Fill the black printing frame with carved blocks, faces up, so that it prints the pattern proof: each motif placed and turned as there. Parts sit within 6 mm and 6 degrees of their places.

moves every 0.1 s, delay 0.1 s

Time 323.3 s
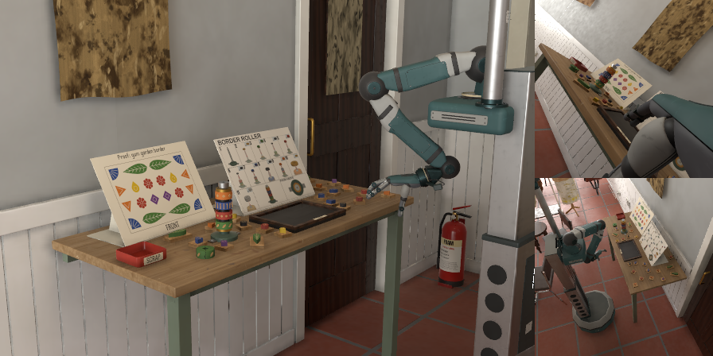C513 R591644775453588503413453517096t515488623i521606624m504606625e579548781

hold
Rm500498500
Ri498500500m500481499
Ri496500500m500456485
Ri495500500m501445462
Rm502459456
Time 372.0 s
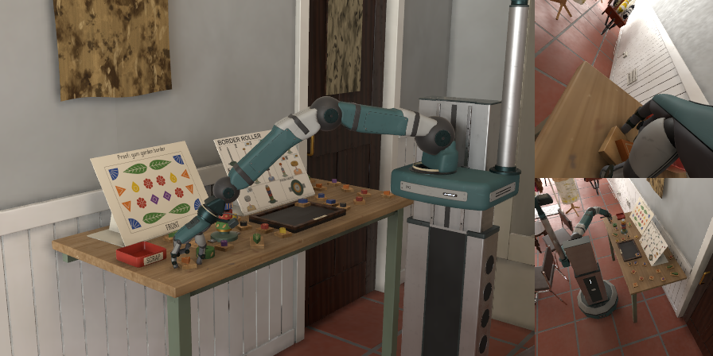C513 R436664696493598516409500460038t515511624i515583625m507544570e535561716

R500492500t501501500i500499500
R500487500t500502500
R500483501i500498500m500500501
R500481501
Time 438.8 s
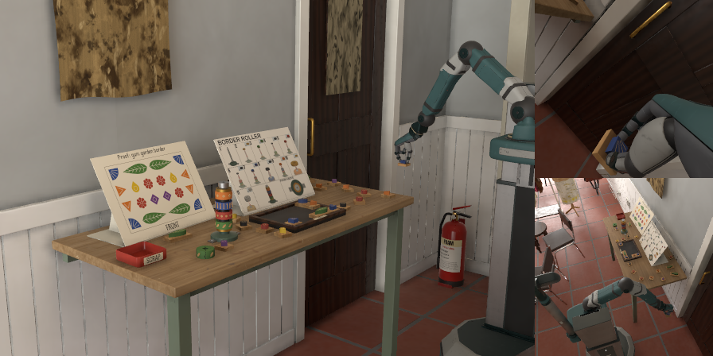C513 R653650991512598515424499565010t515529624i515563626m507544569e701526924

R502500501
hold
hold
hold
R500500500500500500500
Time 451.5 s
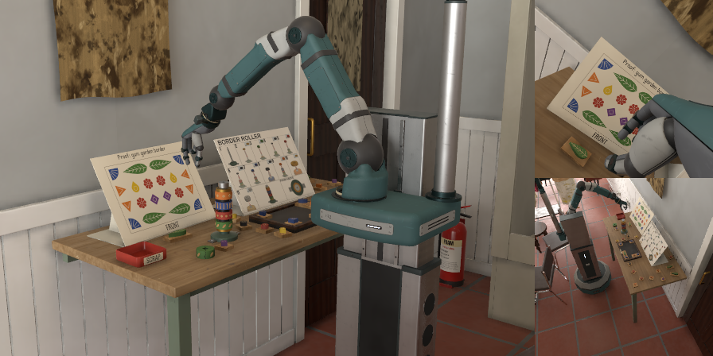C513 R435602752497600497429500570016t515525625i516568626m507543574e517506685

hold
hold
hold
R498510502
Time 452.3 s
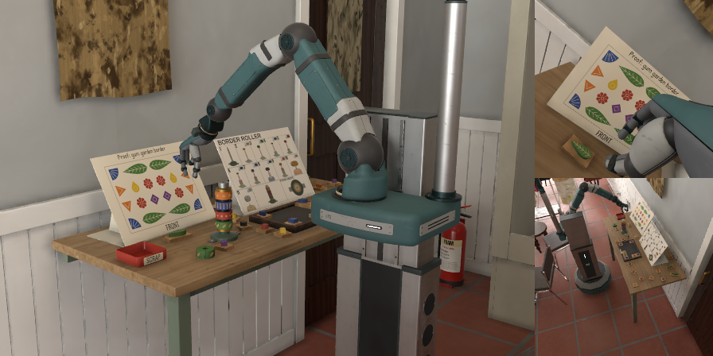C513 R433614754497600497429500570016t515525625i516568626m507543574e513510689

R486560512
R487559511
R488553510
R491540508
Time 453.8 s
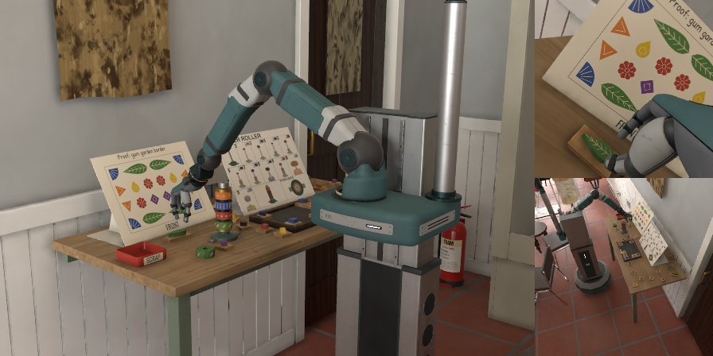C513 R425650761497600497429500570016t515525625i516568626m507543574e496535704

hold
R496508499500499500500t500498500i499502500
R494515499
R494518499500499500500
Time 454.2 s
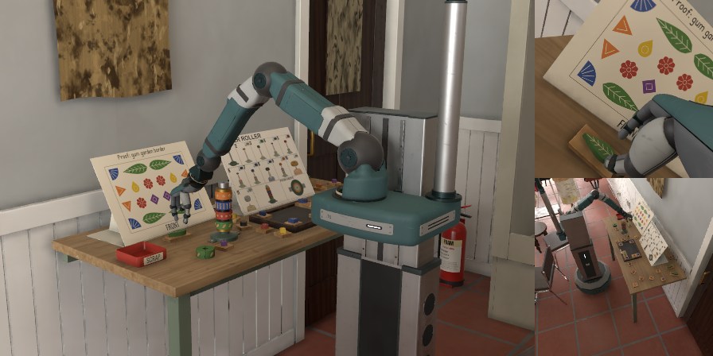C513 R423653761497600497428500570018t515524625i515570626m507543574e494537705

R495516499501499500500
R498514499
R500512499
R500509500500500500500
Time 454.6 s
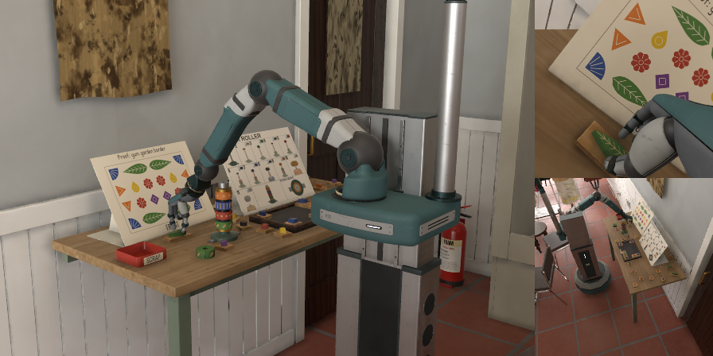C513 R422659761497600498428499569018t515523625i515570626m507543574e492541706

R500507500
hold
hold
hold
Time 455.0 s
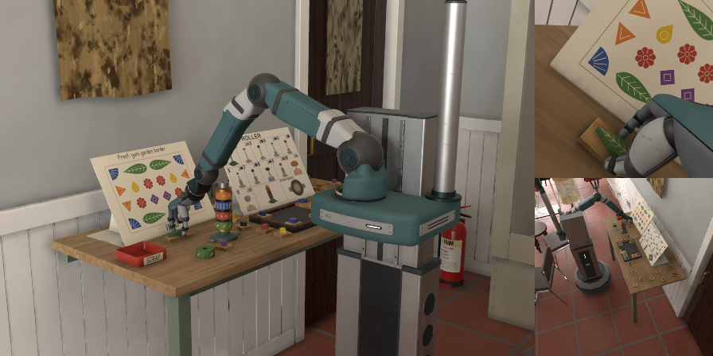C513 R422661761497600498428499569018t515523625i515570626m507543574e492544706

Rt500507500i500493500
hold
Rt500507500i500492500
Rt500506500i501492500
Rt500503499i501495499
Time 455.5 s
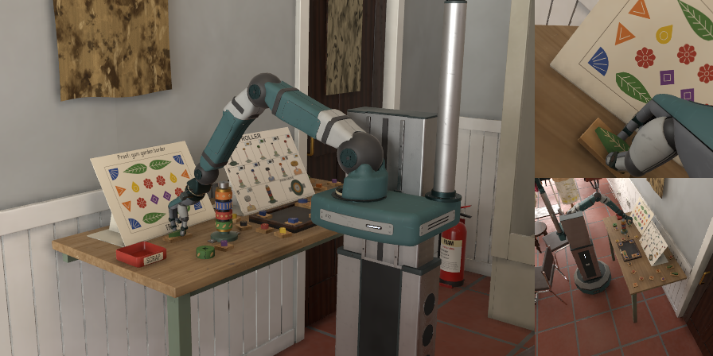C513 R422661761497600498428499569009t515529625i515564627m507543574e492543706

Rt501507498i502491497m500500497
R500497500i501492497
R500490500t501511497i501490497m500500497
R500480500t501510498i501491498m500500497
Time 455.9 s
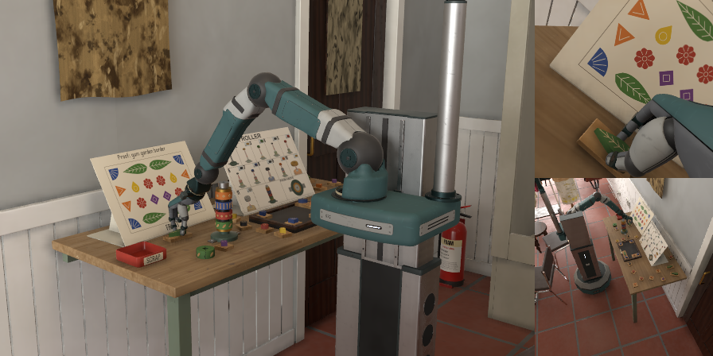C513 R422659761497600498428499569009t515529625i515562626m507544571e492542706

R500470500
R500460500m500500497
R501453499
R501452499m500500497
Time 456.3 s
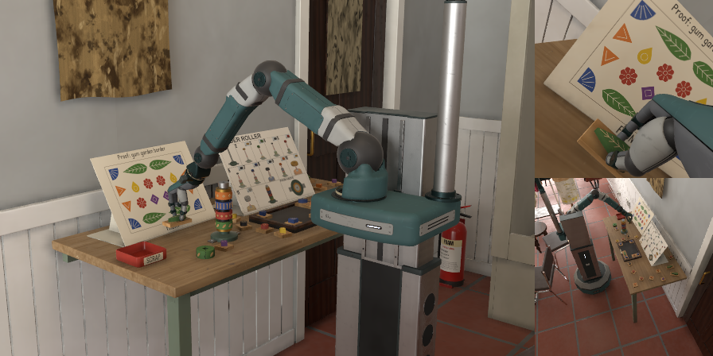C513 R422643761497600498428499569009t515529625i515563626m507544568e497531702

R500457500
R500466500m500500497
R500476500
R500486500
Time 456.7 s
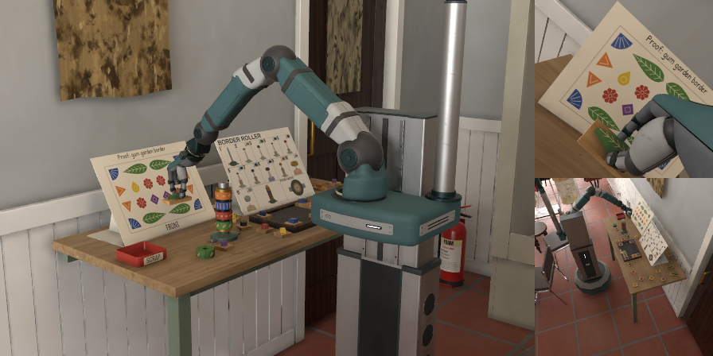C513 R422629761497600498428499569009t515529625i515563626m507544565e501525699

hold
hold
hold
B498500500
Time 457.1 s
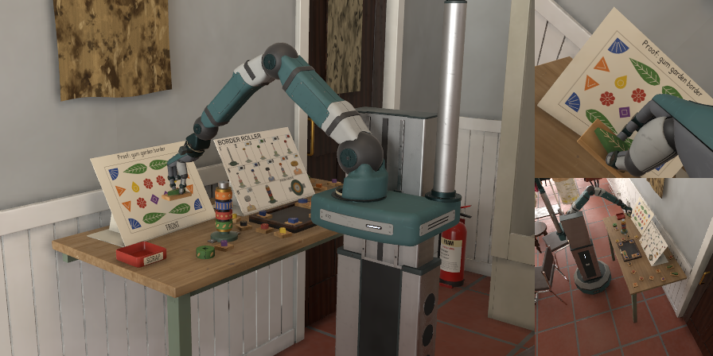C513 R422626761497600498428499569009t515529625i515563626m507544565e502523698

B492500500
B482500500
B473500500
B464500500
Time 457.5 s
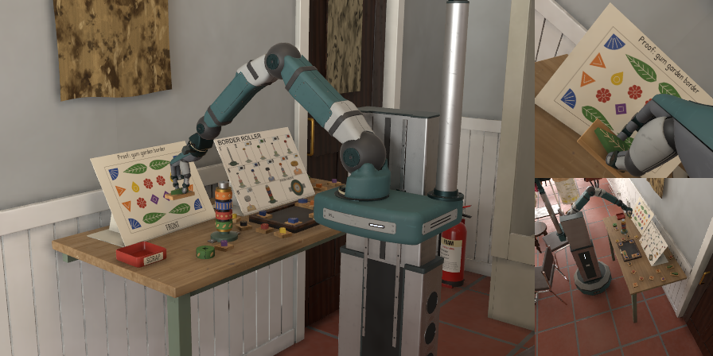C513 R427626766497600498428499569009t515529625i515563626m507544565e506523703

B457500500
B450500500
B443500500
B438500500
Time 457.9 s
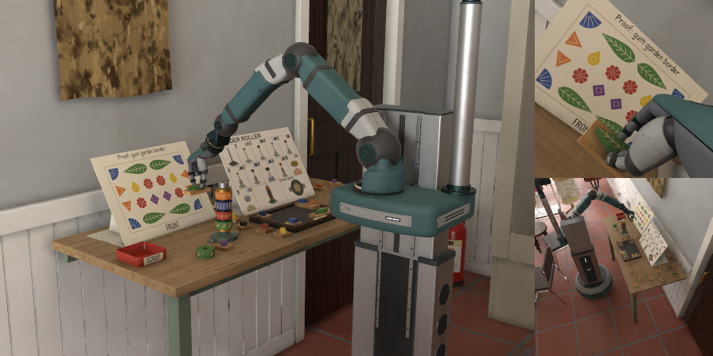C513 R441626782497600498428499569009t515529625i515563626m507544565e521523719

B435500500
B433500500
B431500500
B431500500
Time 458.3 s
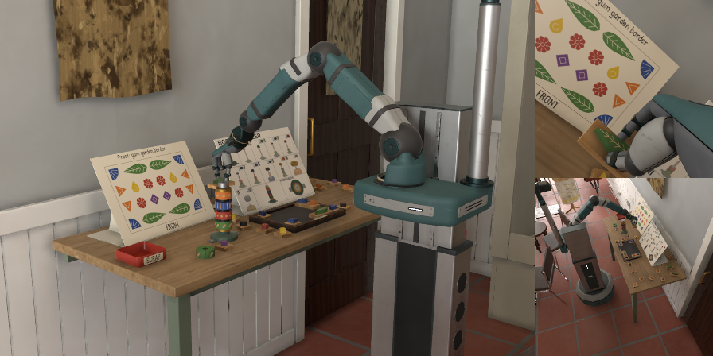C513 R458626801497600498428499569009t515529625i515563626m507544565e535523736

B433500500
B437500499
B440500499
B445500500
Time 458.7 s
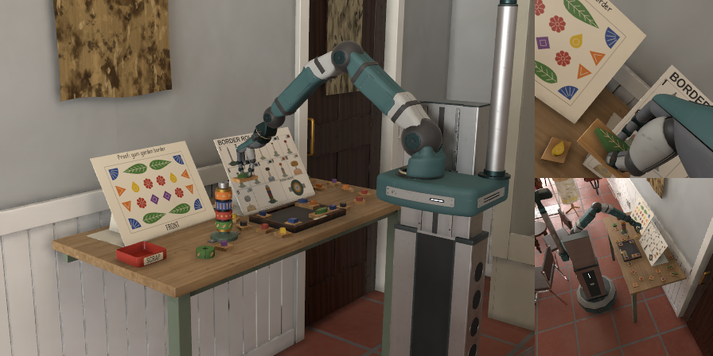C513 R479626826497600498428499569009t515529625i515563626m507544565e559523763

B452500500
B459500500
B467500500
B476500500
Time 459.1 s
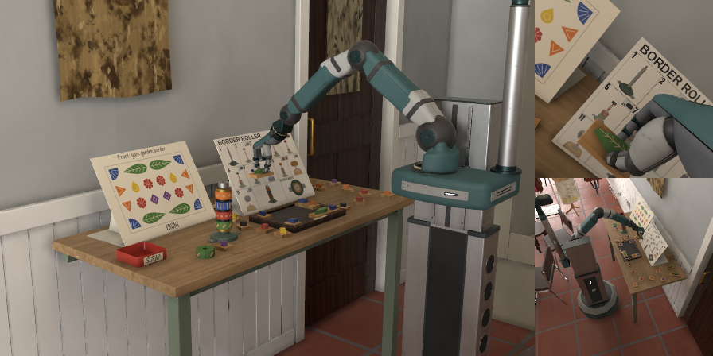C513 R491626839497600498428499569009t515529625i515563626m507544565e569523774

B485500500
hold
hold
hold
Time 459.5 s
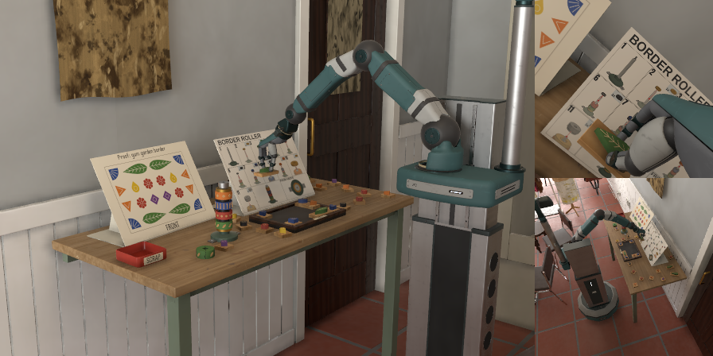C513 R494626843497600498428499569009t515529625i515563626m507544565e574523780

hold
hold
R502506494
R505514486500499500500
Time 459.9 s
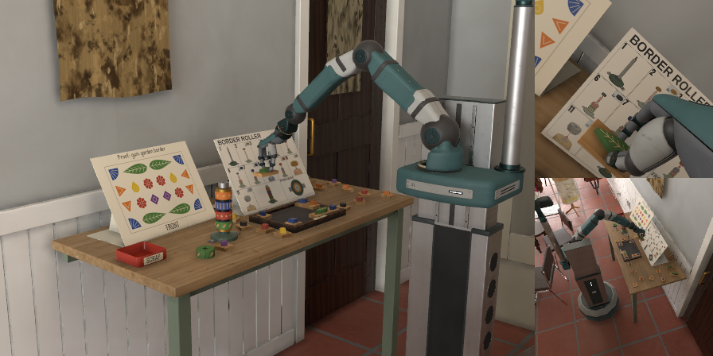C513 R495627842497600497428500569009t515529625i515563626m507544565e574523779

R509524477500497500500
R513532469500497500500
R514535466500497500500
R514534468500497500500
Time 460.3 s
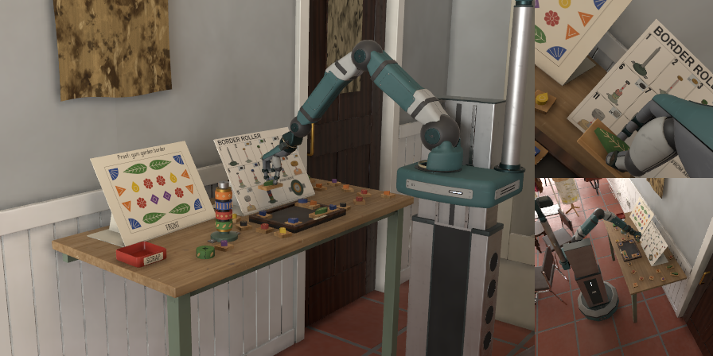C513 R500640829497600498425499566009t515529625i515563626m507544565e572523777

R512527475500497500500
R508518483
R504509491
hold
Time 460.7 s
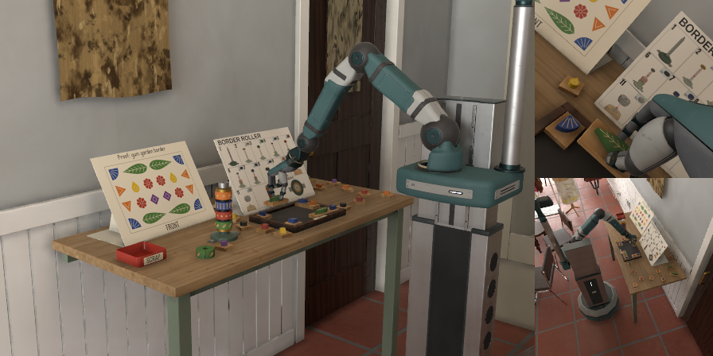C513 R503649822497600498423499564009t515529625i515563626m507544565e570525777

hold
hold
R501506500
R503512500501500501500
R502514500
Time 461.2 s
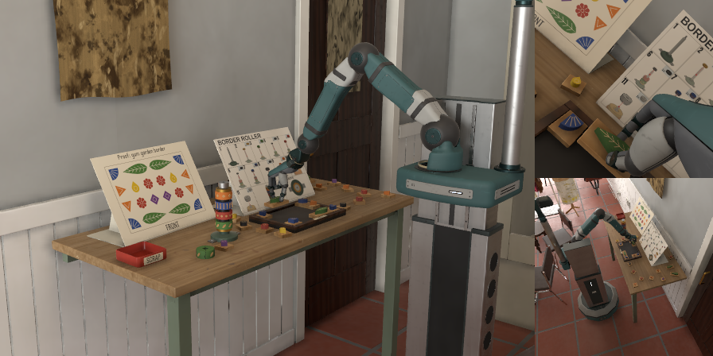C513 R503650821497600498423499564009t515529625i515563626m507544565e569525777

R501513500
R500511500
R498508500
R497506500
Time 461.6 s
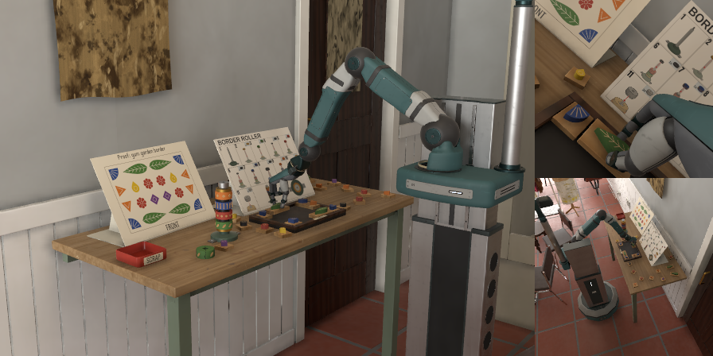C513 R504656822496600499423498564009t515529625i515563626m507544565e567529779

R497504500
R497503500
R498503499500501501500
hold
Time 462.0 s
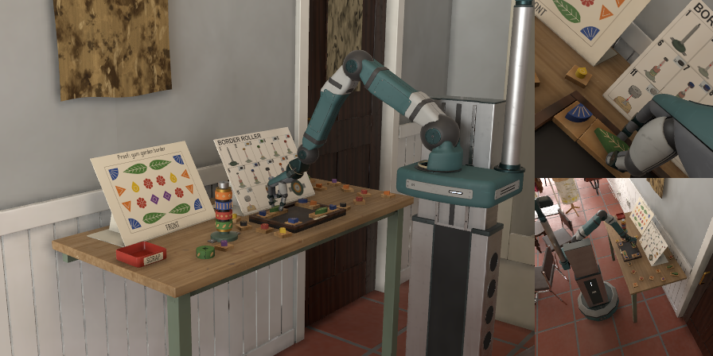C513 R503658821496600498423498564009t515529625i515562626m507544565e566531780

R499501500500500500500
hold
hold
R500500500
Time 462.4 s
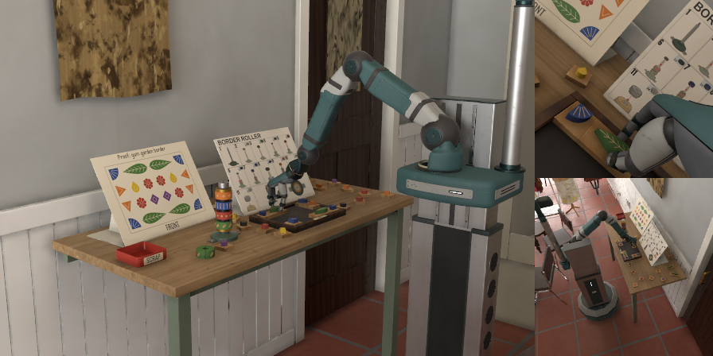C513 R503658821496600498423498564009t515529625i515562626m507544565e566531780

Rt502510498m500501500
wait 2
Rt502506499i501495499
Rt500501500i500499500
Rt500498500i500502500
Rt500496500i500504500
Rt500494499i500507499m500499501
Rm500498504
R500500500t500499499i499502499m500500503
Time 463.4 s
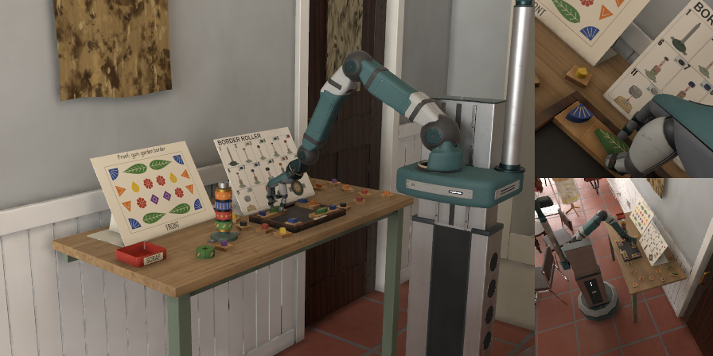C513 R503658821496600498423498564015t515525625i515567626m507544565e566531780

Rt500502500m499500506
R500496500i500499500m499500506
R500487499m500500502
R498481490499500501500m500500502
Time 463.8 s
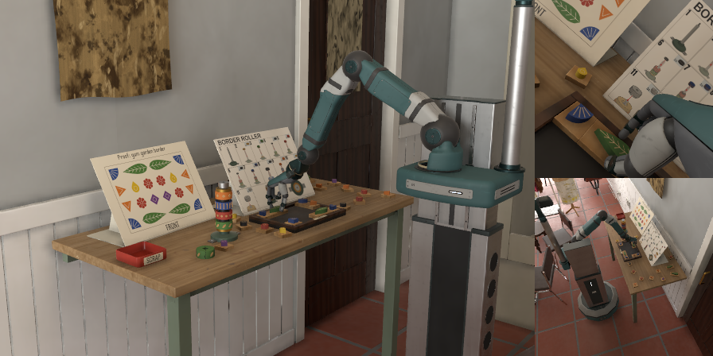C513 R502657821495600498423498564016t515525625i515569625m506543572e567529779

R494482471498499502500i500499500m500500502
R492488453496498503500m500500502
R492494443495498504500m500501502
R494498438494498505500
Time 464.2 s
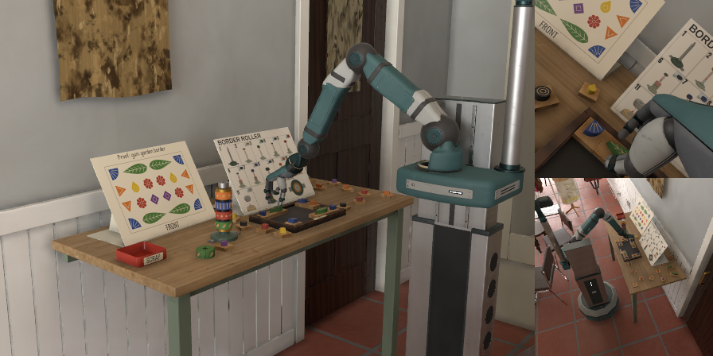C513 R500651810492600495422497563016t515525625i515569626m506543573e567524773

R497500436494497505500
R500501436493497504500
R503500435493497504500
R506500437493497504500
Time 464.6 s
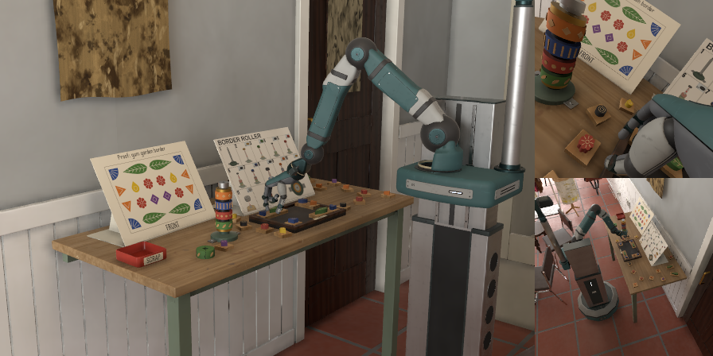C513 R499650780485598485420497560016t515525625i515569626m506544574e565519758

R509501441493497503500
R510501448493498503500
R508500461494499502500
R506500475496499501500
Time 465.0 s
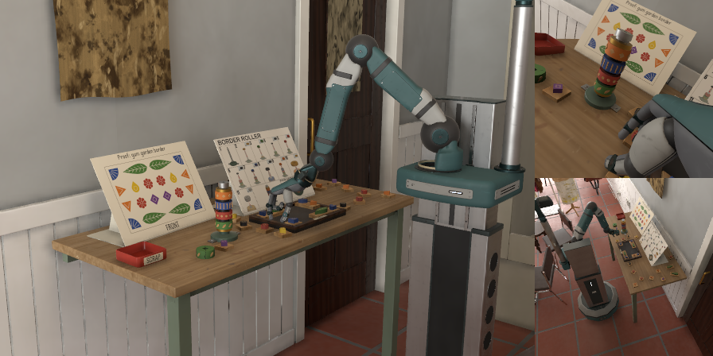C513 R502650756481595475418499557016t515525625i515569626m506544574e564518749

R503500487
R500500495
hold
hold
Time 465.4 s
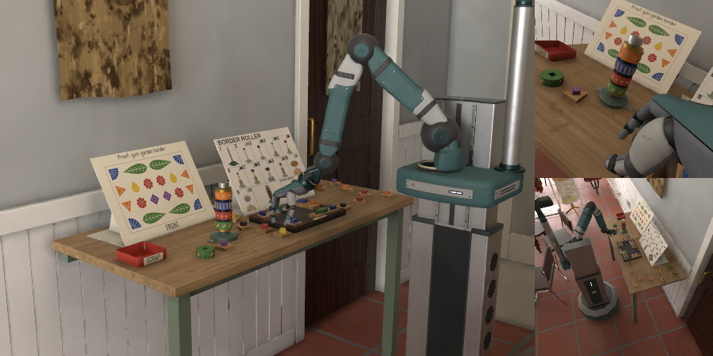C513 R503650751480594472418499557016t515525625i515569626m506544575e564518748

hold
hold
B496500500
B488500500
B477500500
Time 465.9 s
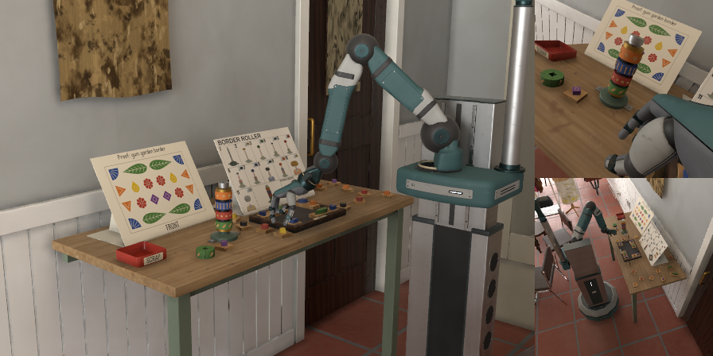C513 R504650752481594472418500557016t515525625i515569626m506544575e566518750

B467500500
B458500500
B450500500
B444500499
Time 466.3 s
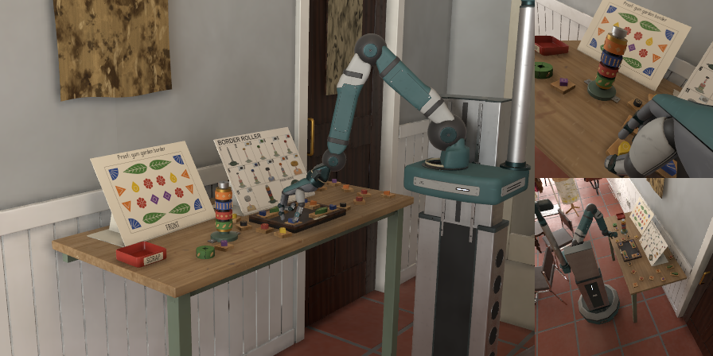C513 R513650762481594472418500557016t515525625i515569626m506544574e573518759

B439500499
B435500500
B433500500
B433500500
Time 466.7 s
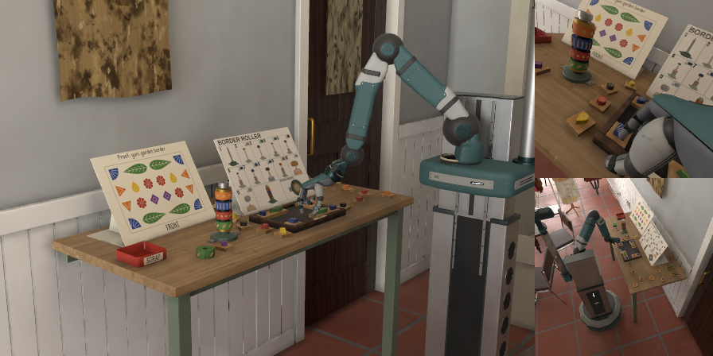C513 R530650782480594472418500557016t515525625i515569626m506544575e591518778

B434500500
B437500500
B442500500
B449500500
